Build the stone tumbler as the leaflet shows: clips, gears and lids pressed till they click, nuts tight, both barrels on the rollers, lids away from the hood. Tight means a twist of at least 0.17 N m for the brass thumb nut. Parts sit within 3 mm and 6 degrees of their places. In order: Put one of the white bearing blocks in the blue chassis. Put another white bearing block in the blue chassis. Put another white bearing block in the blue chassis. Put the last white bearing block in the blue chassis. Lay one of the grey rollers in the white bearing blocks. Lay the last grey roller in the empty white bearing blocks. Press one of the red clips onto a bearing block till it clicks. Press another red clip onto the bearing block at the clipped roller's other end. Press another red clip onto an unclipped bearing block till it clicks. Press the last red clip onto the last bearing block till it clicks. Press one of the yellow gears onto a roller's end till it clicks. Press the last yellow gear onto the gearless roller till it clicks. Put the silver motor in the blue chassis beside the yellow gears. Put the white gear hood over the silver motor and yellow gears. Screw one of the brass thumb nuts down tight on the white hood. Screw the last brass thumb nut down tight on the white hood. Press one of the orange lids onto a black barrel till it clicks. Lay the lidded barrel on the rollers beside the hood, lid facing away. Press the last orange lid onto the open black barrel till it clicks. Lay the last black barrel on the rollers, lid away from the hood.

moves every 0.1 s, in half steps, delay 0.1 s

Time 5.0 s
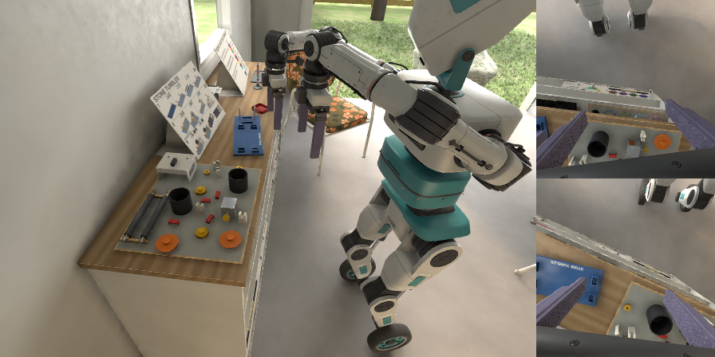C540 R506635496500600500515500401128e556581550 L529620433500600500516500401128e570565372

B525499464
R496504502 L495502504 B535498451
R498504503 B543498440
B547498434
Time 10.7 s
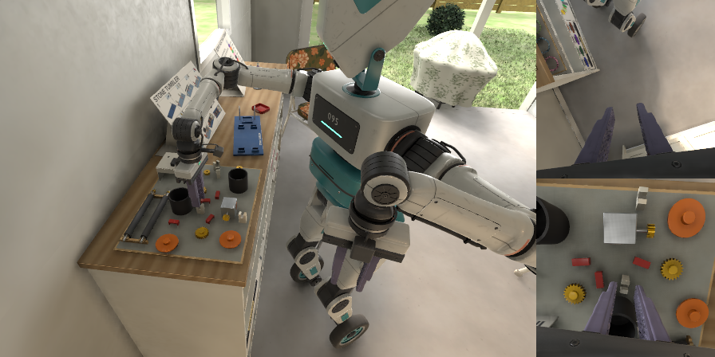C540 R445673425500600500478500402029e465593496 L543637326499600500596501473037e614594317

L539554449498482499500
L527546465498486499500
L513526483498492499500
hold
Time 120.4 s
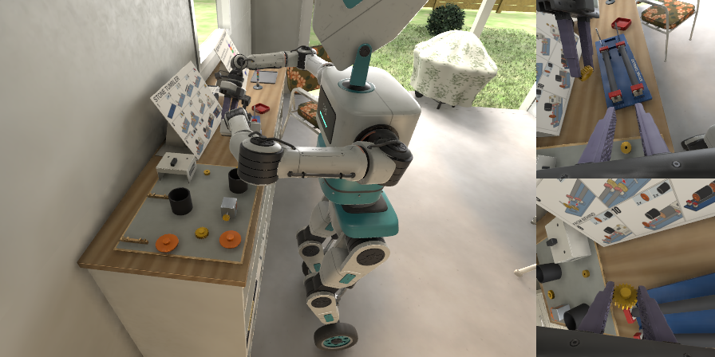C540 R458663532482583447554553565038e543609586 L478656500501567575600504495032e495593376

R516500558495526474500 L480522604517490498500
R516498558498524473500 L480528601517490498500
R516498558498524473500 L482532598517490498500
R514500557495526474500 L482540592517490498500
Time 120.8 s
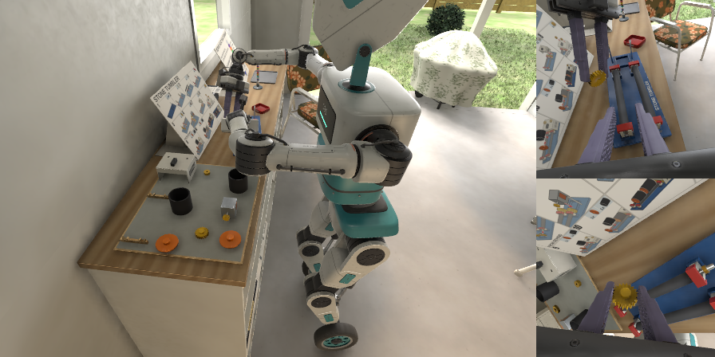C540 R462662543489584447572543554038e544608586 L475661519499558581600501501032e493603393

R514500557495526474500 L482548582516490499504
R516498558498526473500 L487552563513492500500
R514498557498526473500 L490554543509494502500
R514498557497526475500 L492548519504496501500
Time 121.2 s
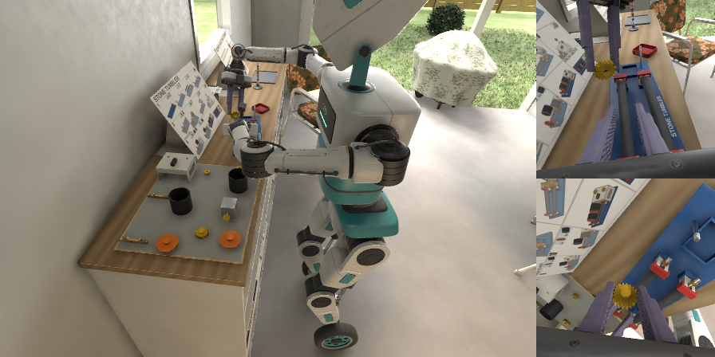C540 R465662556495584446589528536038e543608586 L473672533495551586600500506036e495618405

R514498557495524474500 L494536505
R514498557495524474500 L496520499
R515500555497524475500
R515508549498522476500e482496494
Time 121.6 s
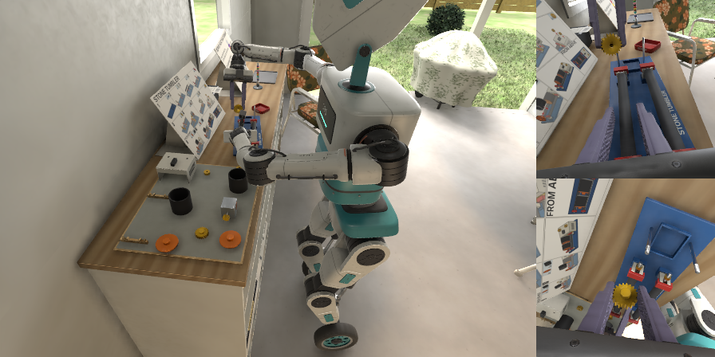C540 R468662568501583444598511517038e539609584 L472677534494550586600499507036e496622406

R511516541499518482500
R505530526500512487500
R503546512501506493500
R501554506
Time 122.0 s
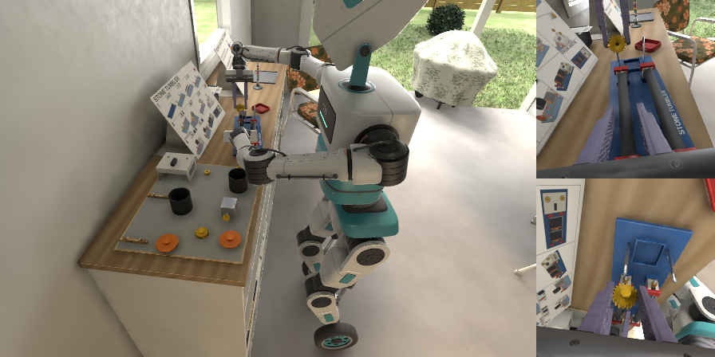C540 R470668575504582443600500507038e536610583 L472677534494550586600500507036e496622406

R500554503
R500548500
R500536500
R500520500
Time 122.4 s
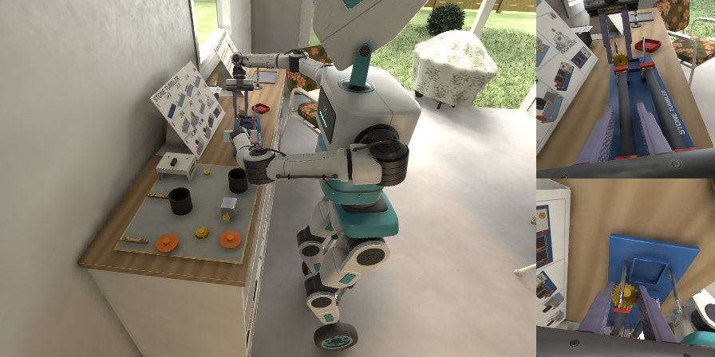C540 R470678575504582443600500507038e535613582 L472677534494550586600500507036e496622406

hold
hold
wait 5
R500498500 L498500499
R501498498 L498498499500500500464
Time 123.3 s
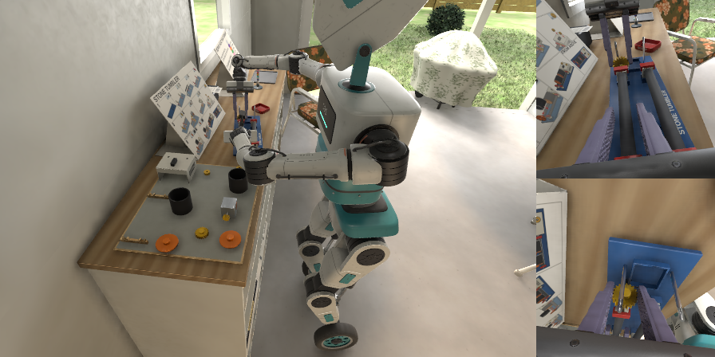C540 R470679575504582443600500507038e535613582 L472677534494550586600500507036e496622406

hold
R500500500500502500500
hold
hold
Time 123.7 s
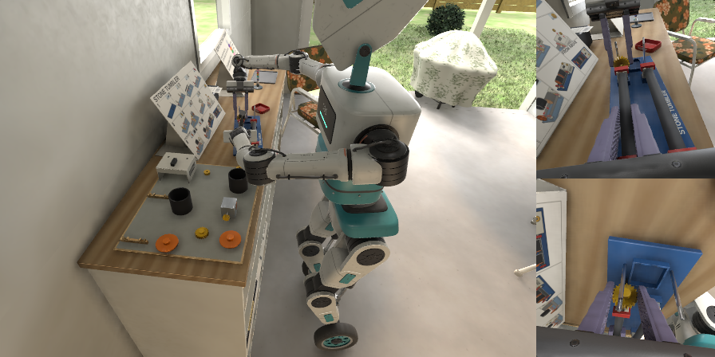C540 R470679575503582443600500506038e535613583 L472677534494550586600500507019e496622406

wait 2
R499500494
R501500488
R502500484
R502500481
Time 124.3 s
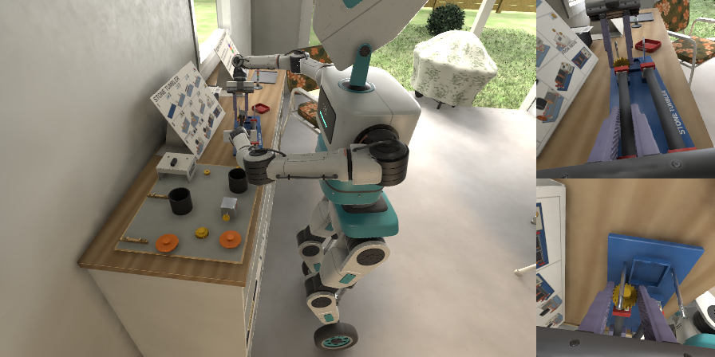C540 R470679573503582443600500506038e537613583 L472677534494550586600500507019e496622406

R501500483
R500500487
R501500493
hold
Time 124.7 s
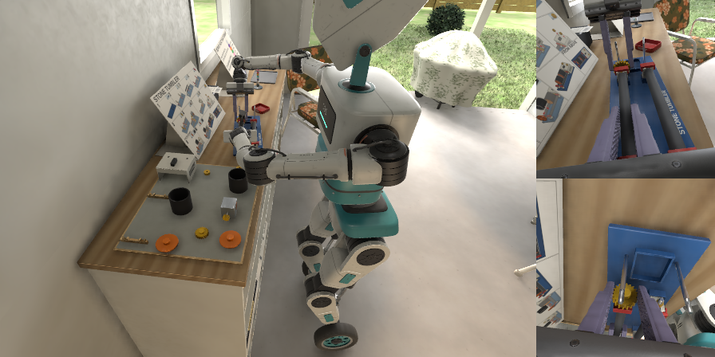C540 R470679570503582443600500506038e538612584 L472677534494550586600500507019e496622406

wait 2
R498498496 L500500503
R499498492 L499500507
R500500487 L499500512
R502500481 L501500516
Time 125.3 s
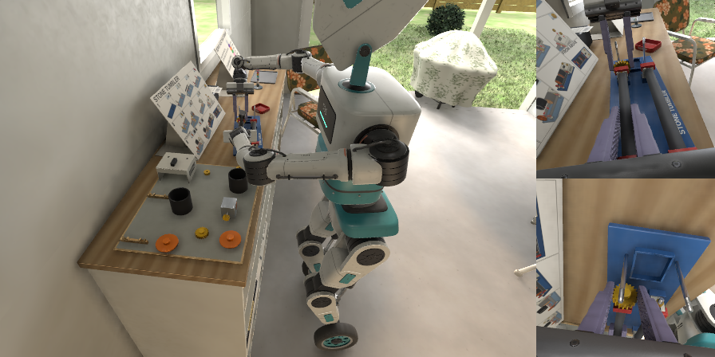C540 R470679570503583444600500506038e539612584 L472677534495550586600500507019e496623406

R500500477 L500500520502500501500
R498500476 L498500522
R499500482 L499500514
R499500489 L501500506
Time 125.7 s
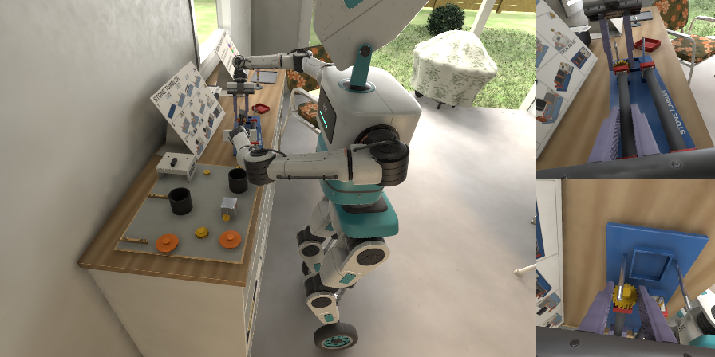C540 R470679570502584445600500505038e539612584 L472677534495551586600500506019e496622407

R498500499 L501500498
R498500506 L501500493
R499500507
hold
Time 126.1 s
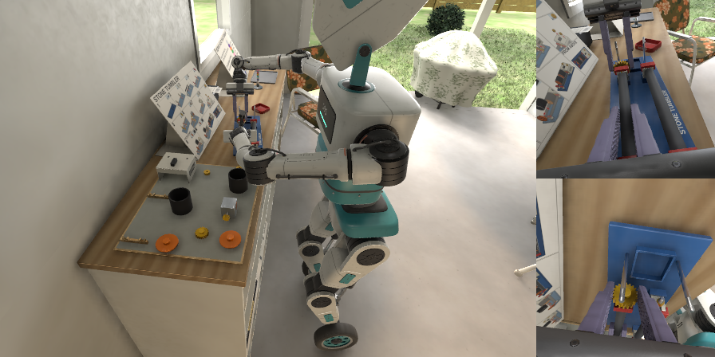C540 R470679569504582442600500507038e537613583 L472677534494550586600500507019e496622406

L501500493
hold
hold
R501500506 L500500497
R500500503502500501511 L500502500500500500513
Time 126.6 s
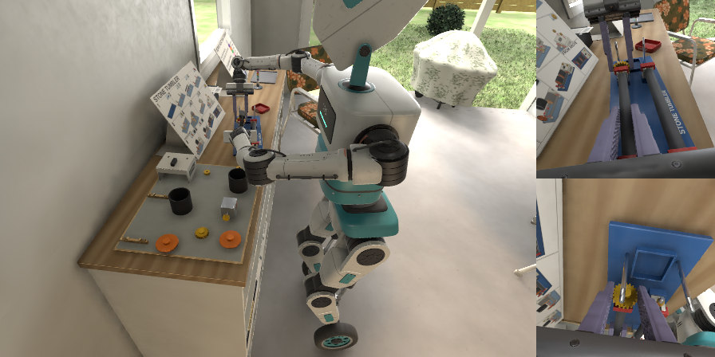C540 R470679569504582442600500507038e538612584 L472677534494550587600500507019e496622406

hold
L500500500
hold
R500496500 L499496502
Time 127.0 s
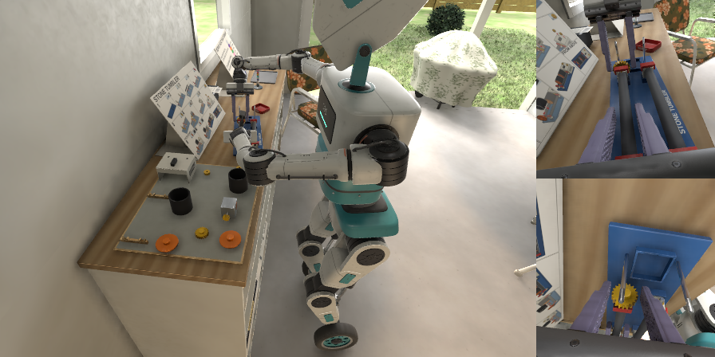C540 R470679569503582443600501507049e538612584 L472677534494550586600500507032e496622406

R501482506 L500482500
R498468509 L500464500
R497458498502496504500 L501446496
R496456479504490508500 L503434490500502500500
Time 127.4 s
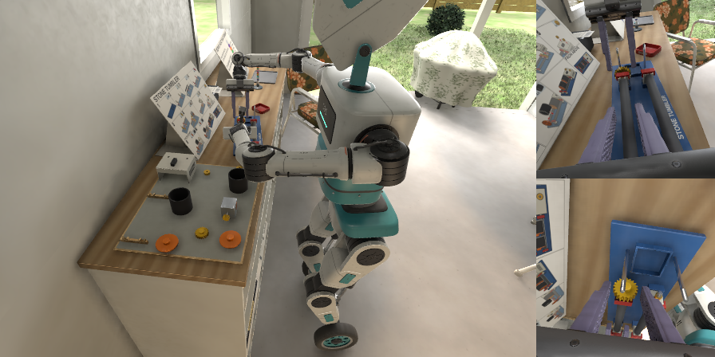C540 R470673570503582443600502508049e538611584 L472669534494550586600500507032e495616405

R495462451507482513500 L505434471500502503500
R494472427511478519500 L508440448499504504500
R492482413511476521500 L510450425499504507500
R492486410510474523500 L513460409499506507500
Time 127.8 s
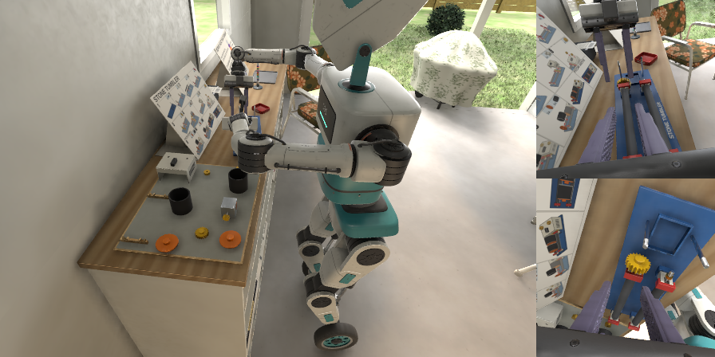C540 R468666556500587450596513524049e543608586 L474656523494550586600504505032e493602394

R491490407510474523500 L516472401499506507500
R491492407511474521500 L516478398499506507500e513472399
R490494406511474521500 L517480397498506509500e520488396
R490496406510474523500 L517484397498506509500e527506390
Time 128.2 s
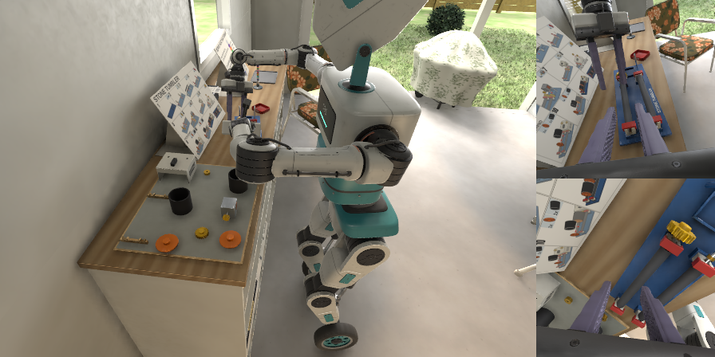C540 R466665535494590458586526544049e542608585 L477651501494550586599510501032e495595372

R490496406508474522500 L515488395499506507500e536520389
R490494406508474522500 L517490394499508507500e545532390
R490496406510474523500 L517490394499508507500
R490498406510474523500 L517490394498506509500
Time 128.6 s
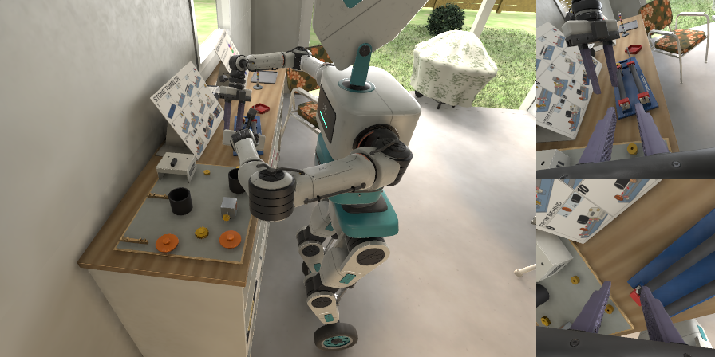C540 R464664514487592463570535562049e534610582 L480647477494550586599516497032e505600348

R491500407511476521500 L515494395498506509500
R490500406511476521500e439508468 L515494395499506507500
R488500405510474523500e439502465 L515496393499508507500
R490500406510474523500e438508459 L515496393498508509500
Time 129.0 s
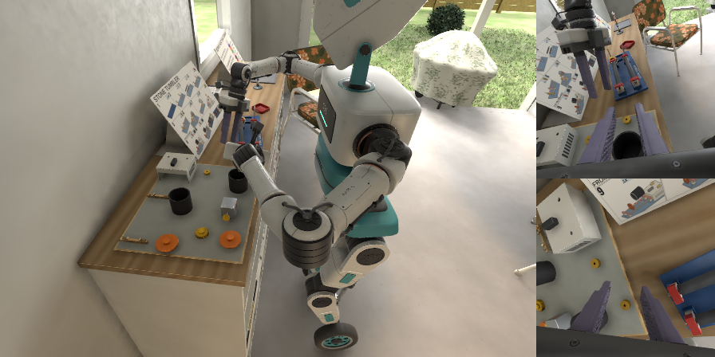C540 R462664493478592467550539577049e521612575 L484646454494550586597523494032e522606329

R490500406510474523500e434512448 L515498393492508507500
R490500406510474523500 L516498391485508506500
R490502406513474523500 L517502389476508504500
R491502404513474523500 L516504388469510504500
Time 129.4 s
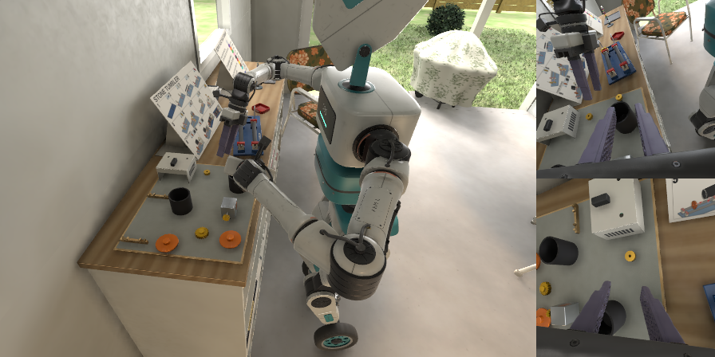C540 R460664473468590470526538589049e506614562 L488645430495559581595527486032e540606319

R488502405510474523500 L516504385466510501500
R490504406510476523500 L516504385464510500500e541480486
R490504406510476523500 L516504385463510502500e536478490
R489504403510474523505 L515506383465512503500
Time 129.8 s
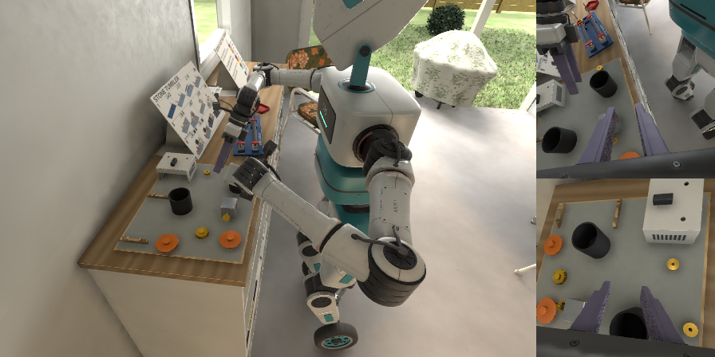C540 R457665451459586471502533594049e494615545 L491646406499577564593524473032e550602315

R489506403510474523500 L515506383465510503500
R491506404510474523500e471494417 L515504383463510502500
R491508404510474523500 L514502381463510502500
R490512406510474523500 L515504380463510502500
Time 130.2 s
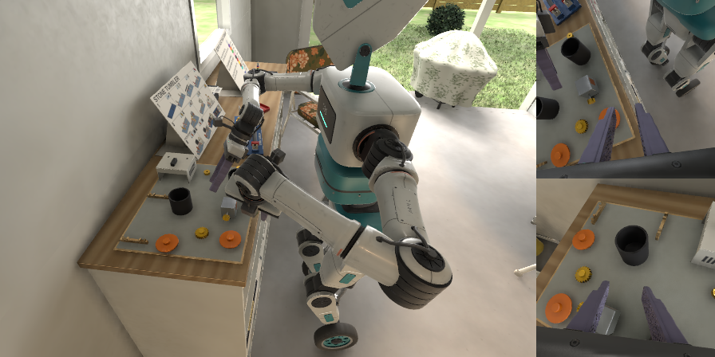C540 R455666430450581469478523595054e488615526 L495646381500591542591517461032e557601314

R490516406510474523500 L515504380463510502500
R490518406510474523500 L515502383463510502500
R491526414510474523500 L515502383464510500500
R489532426511474521500e502504438 L514500384466508501500
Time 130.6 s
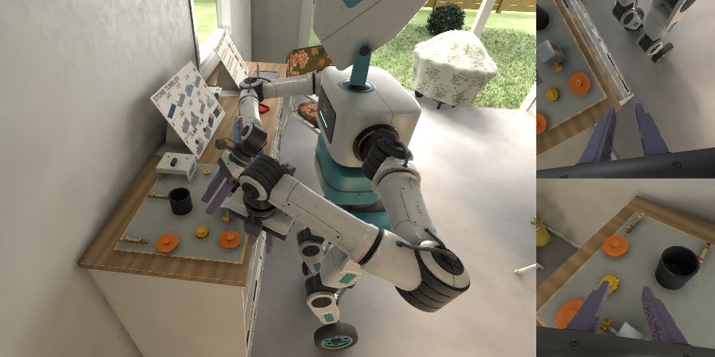C540 R453671410443575465457509590054e486616508 L498647355501599517587508452032e563601313

R488534450509478517500 L512500403470508502500
R489528471505484514500 L509500426476506502500
R493518489501492508500 L506500459486504499500
R497508498
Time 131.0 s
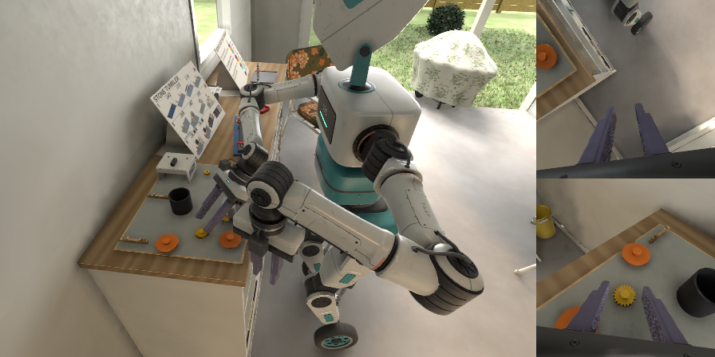C540 R451676402440570462446499584054e487618502 L500647339500600501585501448032e567602313

L500502497
hold
hold
hold
R497508500
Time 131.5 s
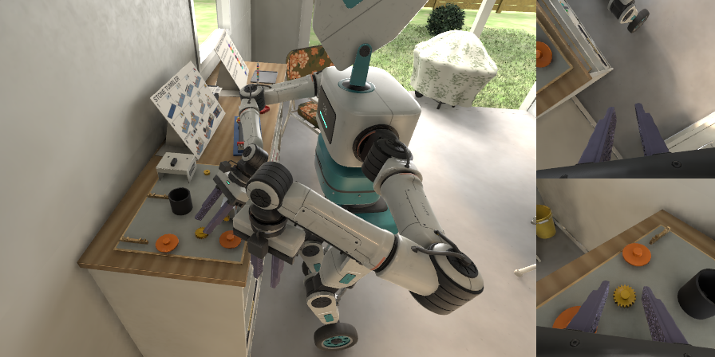C540 R451677402440570462446500584054e487618502 L500647339500600500585500447032e567602313

R493518499
R490524497
R491526495
R494524495
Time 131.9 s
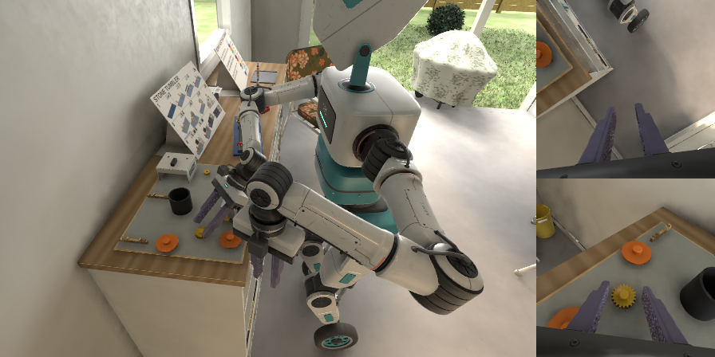C540 R449681401440570462446500584054e488621501 L500647339500600500585500447032e567602313

R495518496
R497510498
R498504499
hold
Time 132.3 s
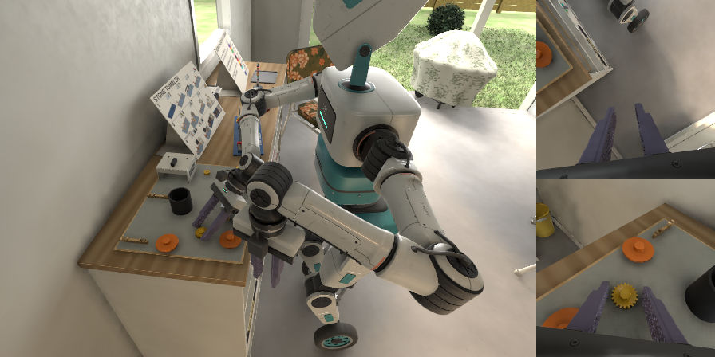C540 R448684401440570462446500584054e488622500 L500647339500600500585500447032e567602313

R500500500501500498460
R500500500501500498460
R500498500500500500460
R500500500500500500460
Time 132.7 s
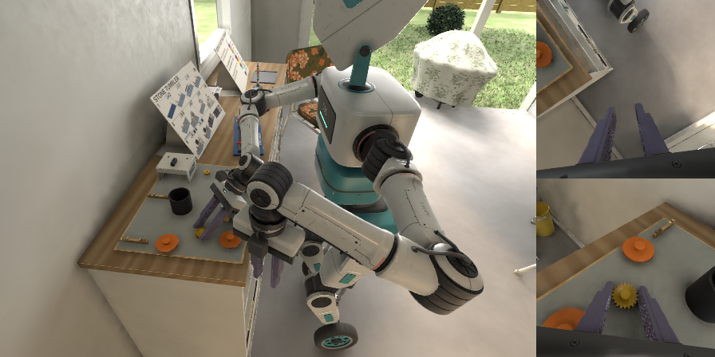C540 R449684400440571462446500584039e488622500 L500647339500600500585500447032e567602313

R499500502500500500490
R500500500500500500490
R500500500500500500490
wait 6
R501482508498502499500 L499500527503498500500
R504464518496506495500 L497500556508496499500
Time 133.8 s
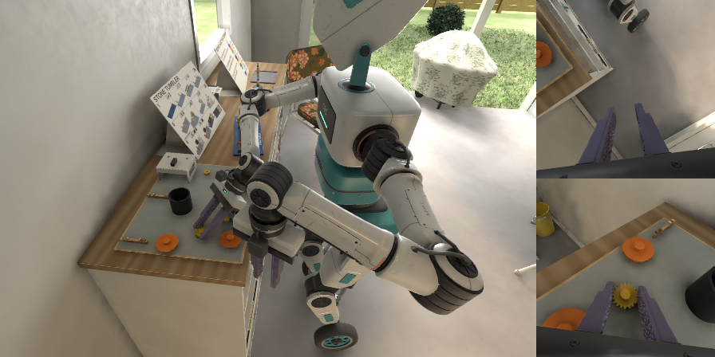C540 R449682401440571462447500585039e488621501 L500647341500600501585500448032e566602313

R508454539494512488500 L495500582512494497500
R511450557491516483500e491472557 L494500599515492497500
R515454575489520479500e495474572 L495500608516492495500e455484508
R518460588488524476500e500480578 L495500610516492495500
